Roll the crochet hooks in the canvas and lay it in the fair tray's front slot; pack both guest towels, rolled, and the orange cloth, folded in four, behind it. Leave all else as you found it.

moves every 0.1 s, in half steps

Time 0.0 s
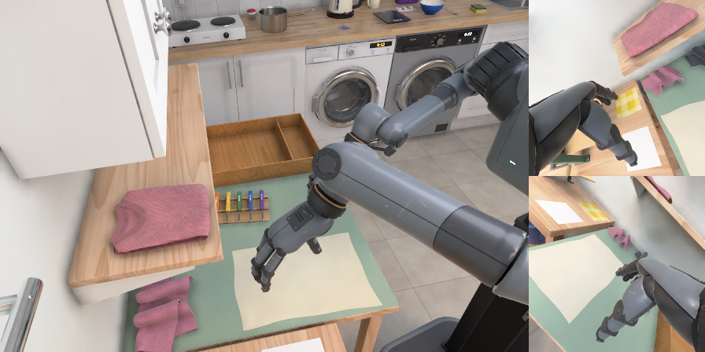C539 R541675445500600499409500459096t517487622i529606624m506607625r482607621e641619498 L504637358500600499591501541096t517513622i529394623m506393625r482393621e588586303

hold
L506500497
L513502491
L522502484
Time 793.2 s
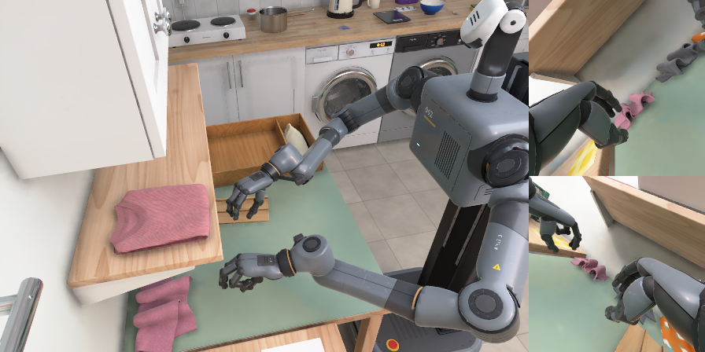C539 R475693444463584460429447455039t516519624i526575625m506575625r487540566e565677545 L471696386444581485582556496033t517478623i526429624m506429625r487460566e593657343

R519494532499496494500e510480537 L478502516481506494500t500500501i500501500m500501500r500500501
R519496528499496494500e510478535 L478500516481506494500t500497500i500502500m500503500r500500499
R517496526499498494500 L476502517481508496500t500503501i500499501m500499501r500500501
R518494522499498494500 L476504519484510498500m500499500
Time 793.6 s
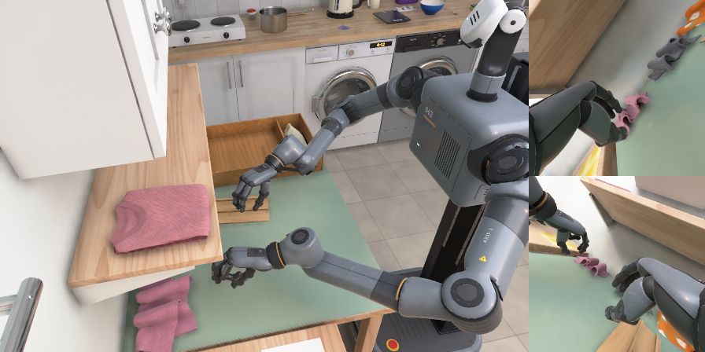C539 R479692451467585459427449454039t516519624i526575625m506575625r487540566e568673552 L466696390446581476584552484027t517475623i526431624m506431624r487460566e586655346

R518494520499496494500 L474504519484512500500t500502500
R518494520499496494500 L474506519486514501500
R520494518499496494500 L472508517486514503500
R520494516499496494500 L470510519484514504500
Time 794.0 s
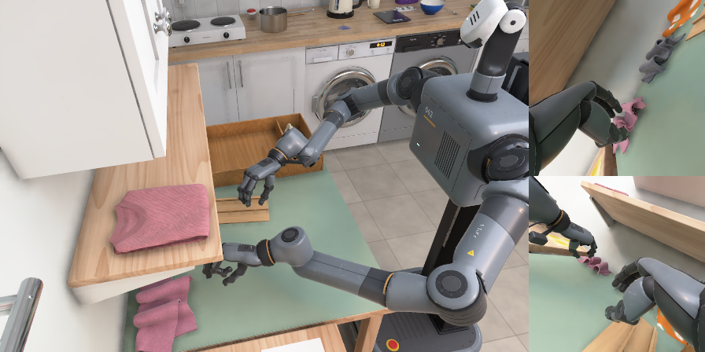C539 R484691455472586457426452452039t516519624i526575625m506575625r487540566e570668558 L460697393443577472581550470030t517476623i526430625m506430624r487460566e581655351

R518496516500496496500 L470510519484514504500
R518496516500494496500 L470510517486514505500
R518494514499494494500 L470512517486514505500e478504524
R513496513499496494500 L471512515486514503500
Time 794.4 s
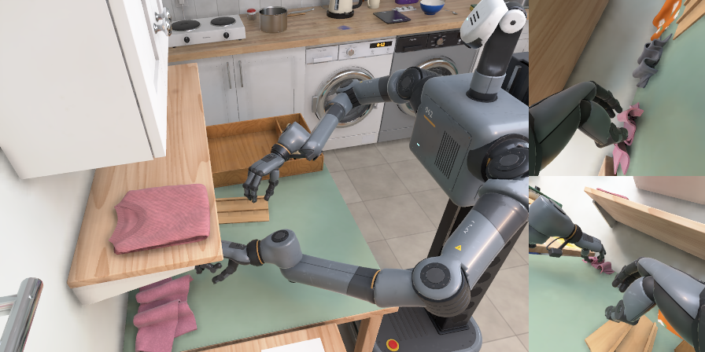C539 R488690458477587456427455449039t516519624i526575625m506575625r487540566e571662563 L453700397437572470576548456030t517477623i526430625m506430624r487460566e576657356

R511496511499496494500 L473510511486514503500
R511498511499496494500 L475510509486512503500
R509498511498496496500 L477510508490508503500
R507498509 L479508506496504502500
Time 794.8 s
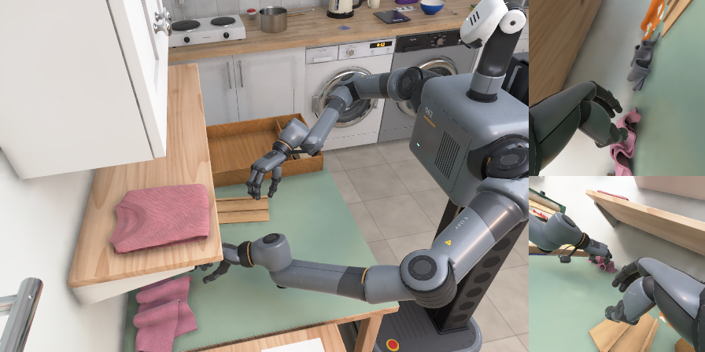C539 R490690461482587454426457448039t516519624i526575625m506575625r487540566e572657567 L447702400433567469570544445030t517477623i526430625m506430624r487460566e573659362

R507500509498498498500 L478508504
R507500509498498496500 L480508502500502500500
R505500508498498496500 L484508502
R503500506498498498500 L486508501
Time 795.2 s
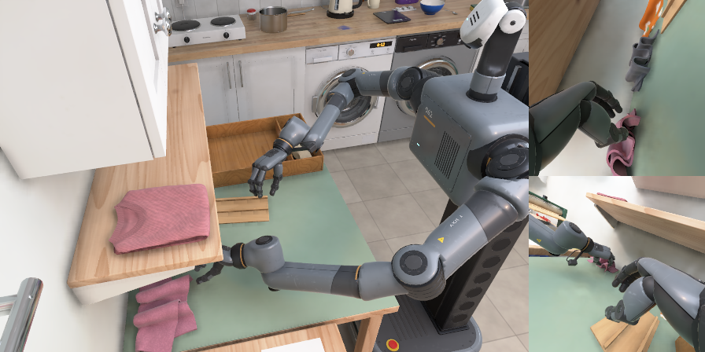C539 R492690463484587453426458447039t516519624i526575625m506575625r487540566e573655569 L442704400432567469570544443030t517477623i526430625m506430624r487460566e571661367

R503500506 L488506499
R502500504498500498500 L492504499
R502500502 L494502501
R500500502 L496500500
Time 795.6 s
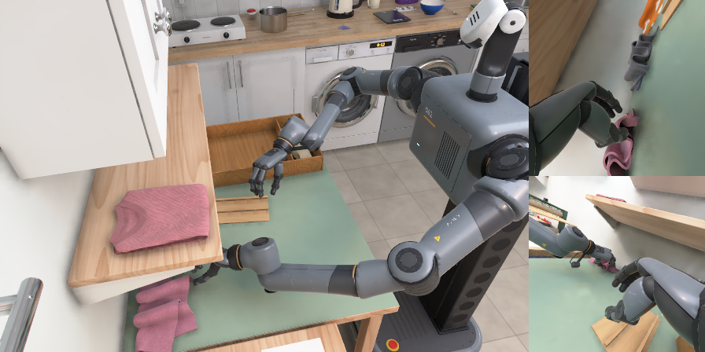C539 R492690464485586451426458448039t516519624i526575625m506575625r487540566e574654569 L440705400432567469570544444030t517477623i526430625m506430624r487460566e570662370

hold
hold
L500500500
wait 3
L500500500
L498500500
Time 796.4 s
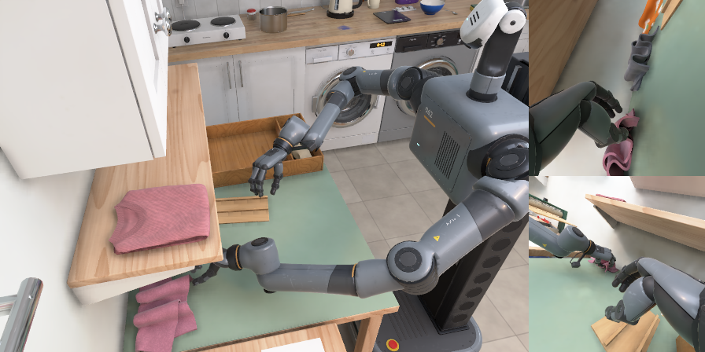C539 R492690464485586451426458448039t516519624i526575625m506575625r487540566e574653569 L440705400432567469570544444030t517477623i526430625m506430624r487460566e569663371

L494502501
L490502503
L490504503
L490502503
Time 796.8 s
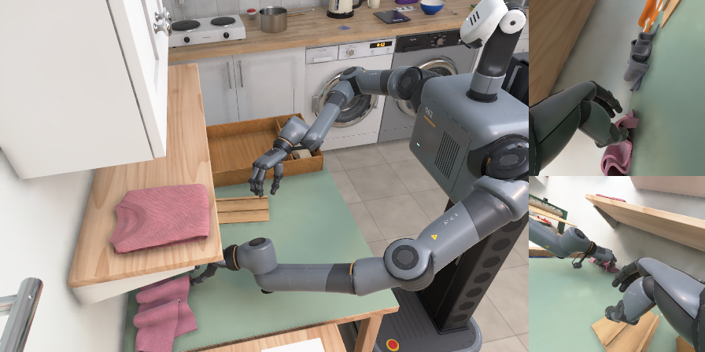C539 R492690464485586451426458448039t516519624i526575625m506575625r487540566e574653569 L438706401432567469570544444030t517477623i526430625m506430624r487460566e568664374

L490504503
L490502501500498500500
L490502503
L490502501
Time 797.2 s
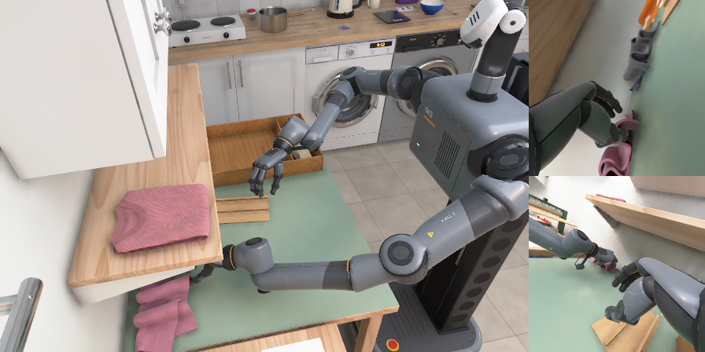C539 R492690464485586452426458448039t516519624i526575625m506575625r487540566e574653569 L436706401433567469570544444030t517477623i526430625m506430624r487460566e567664378

L490502503
L490502503
L488498503e498516542
L492502503e504526554
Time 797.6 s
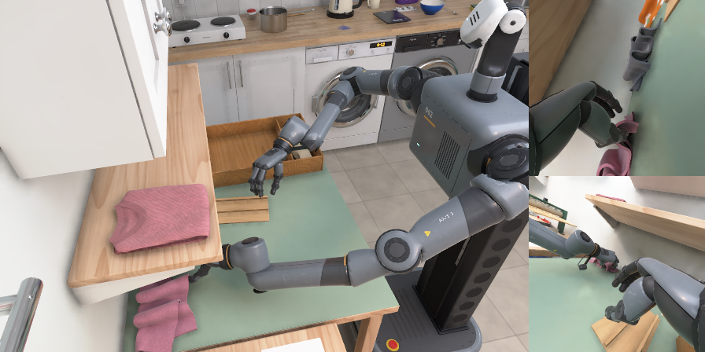C539 R492690464485586452426458448039t516519624i526575625m506575625r487540566e574653569 L433706402433567469570544444030t517477623i526430625m506430624r487460566e566667385

L500512498e506522542
Le504512518
hold
hold
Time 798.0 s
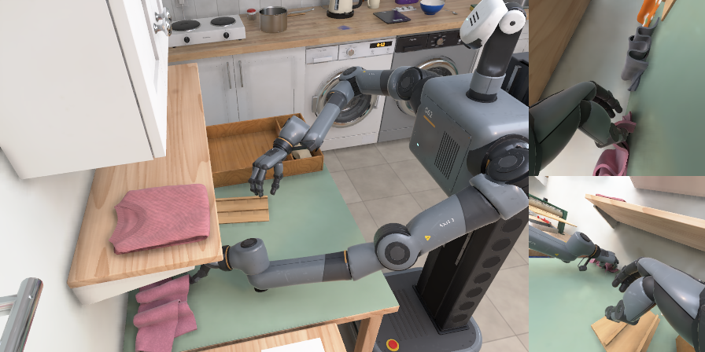C539 R492690464485586451426458448039t516519624i526575625m506575625r487540566e574653569 L433708402433567469570544444030t517477623i526430625m506430624r487460566e567670391

hold
hold
hold
L500498498
hold
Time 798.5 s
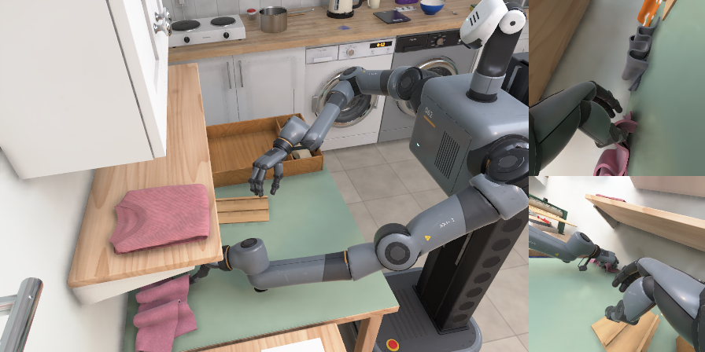C539 R492690464485586451426458448039t516519624i526575625m506575625r487540566e574653569 L433708402433567469570544444030t517477623i526430625m506430624r487460566e567670391

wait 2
Lt500498500i500502500
L502500500t500493499i500505499m500503499r500500499
Lt500496500m500505500r500500501e499494486
L502502498t500496501i500505500r500500501
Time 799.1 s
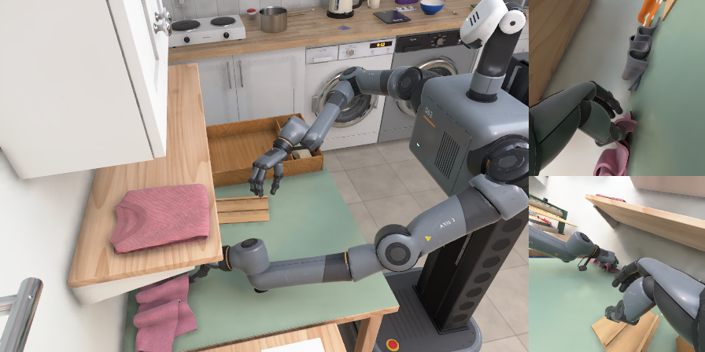C539 R492690464485586451426458448039t516519624i526575625m506575625r487540566e574653569 L433708402433567469570544444022t517472623i525434624m506432624r487460566e567669389

L502500498t500498501m500504501e499494488
L504502500t500496500i500504500m500504500e499494488
Lt500496500i500504500m500505500
L502502500t500495499i500502500m500502500r500500499
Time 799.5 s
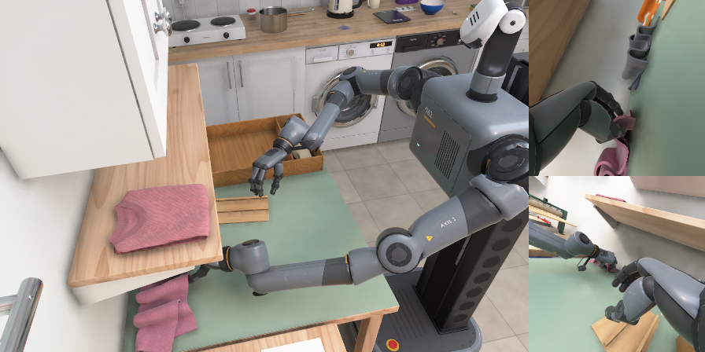C539 R492690464485586451426458448039t516519624i526575625m506575625r487540566e574653569 L434708401433567469570544444014t517469624i525439625m506438624r487460567e567669387

L502502498t500498500i500501500m500502500
L502502498t500496500i500505500m500505500
L502502500t500496500
L502502500t500495500i499505500m500505500r500500501
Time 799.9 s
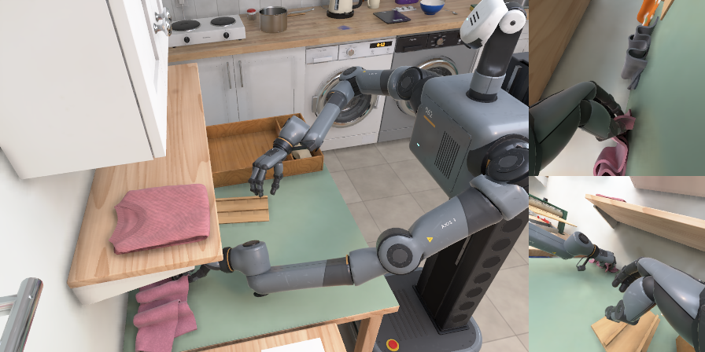C539 R492690464485586451426458448039t516519624i526575625m506575625r487540566e574653569 L434708401433567469570544444005t517464624i524443625m506442625r487460566e568669387

Lt500495500i499506500m500505500
Lt500495500i499506500m500505500
Lt500494500i499507499m500506500
Lt500497499i499507498m500507499
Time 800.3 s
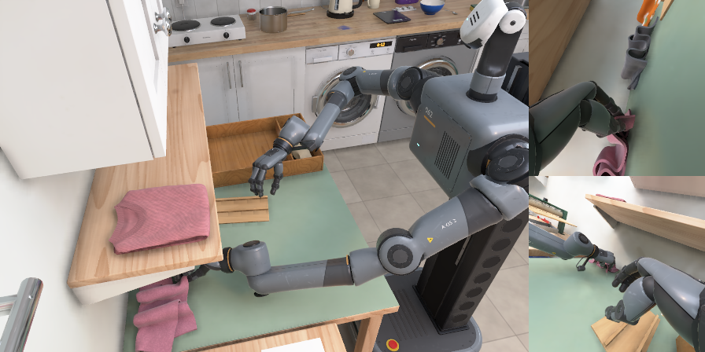C539 R492690464485586451426458448039t516519624i526575625m506575625r487540566e574653569 L434709401433567469570544444000t517463625i524446626m506447626r487460567e568670387

Lt500491497m500504498r500500499
Lt501482494i499511496m500507496r500500497
Lt502475491i499514495m500509494
Lt503473490i499514494m500511494r500500497
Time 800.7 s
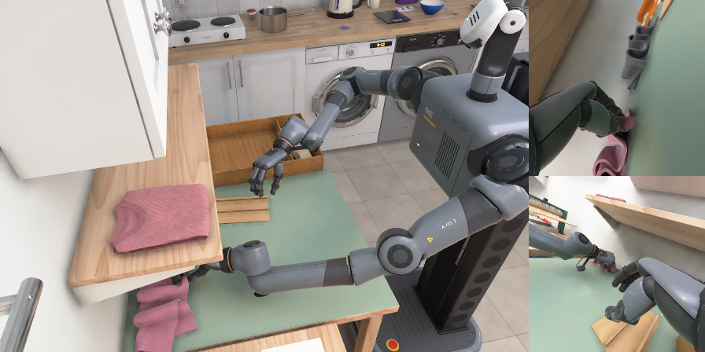C539 R492690464485586451426458448039t516519624i526575625m506575625r487540566e574653569 L434709401433567469570544444000t517463625i524448626m506449625r487460564e568670387

Lr500500497
Lr500500497
L500496502r500500497
L497482508500502502500r500500497e494482479
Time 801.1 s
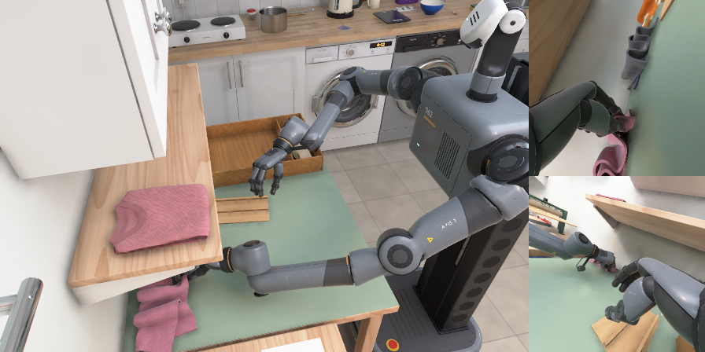C539 R492690464485586451426458448039t516519624i526575625m506575625r487540566e574653569 L434708401432567469570545444000t517462625i524447626m506449625r487460561e568670387

R502500502 L501486506e489466457
R502502504 L508498495r500499497e493466452
R504504504 L514500495500498498500e500476458
R505504506 L514490501e502480464
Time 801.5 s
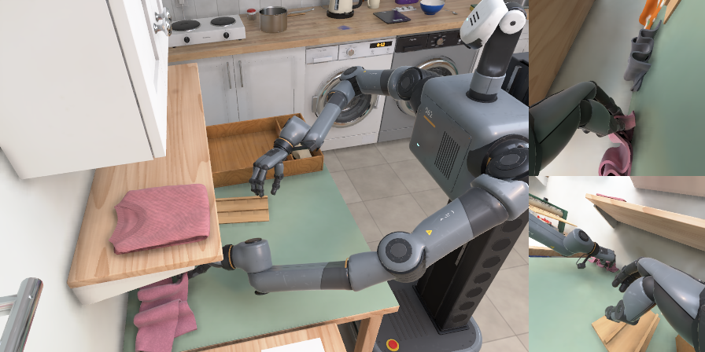C539 R493691464485586452426458448039t516519624i526575625m506575625r487540566e574653570 L436706401433567469570544444000t517462625i524447625m506449625r487459557e566663378

R505506508 L518486502r500499499e504478461
R505506508 L521480504
R507506507 L527480505r500499499
R507508507 L529474505504500496500
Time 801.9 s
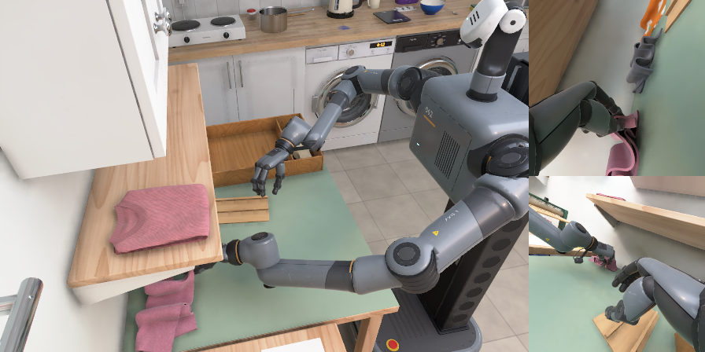C539 R494692466485586451426458448039t516519624i526575625m506575625r487540566e576653571 L441702402433567469570544444000t517462625i524447625m506449625r486458556e568658369

R507508507502500498500 L533472505509498489500r500499500
R507506507502502496500 L537472504512494485500
R507506505501502494500 L539474504514494482500
R507508505501502494500 L543474504516494482500
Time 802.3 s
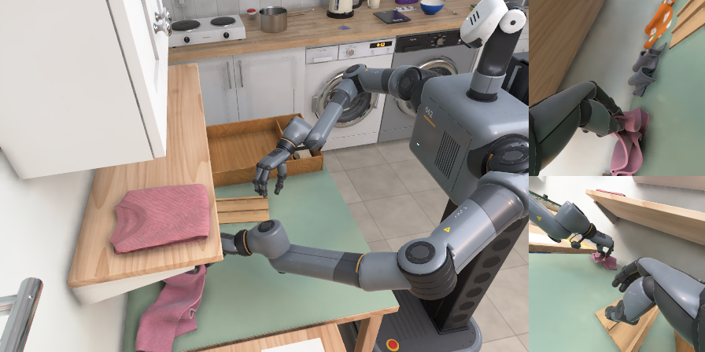C539 R495694468488587452424461448039t516519624i526575625m506575625r487540566e577652571 L449696403442577474577541451000t517462625i524447625m506449625r486457556e569648360

R507508505502504496500 L546472501516494480500e512440463
R507506505502504496500 L548474501514494480500e513438467
R507506505501502494500 L550474501514494482500e513446470
R505508506501502494500 L550474501516494482500
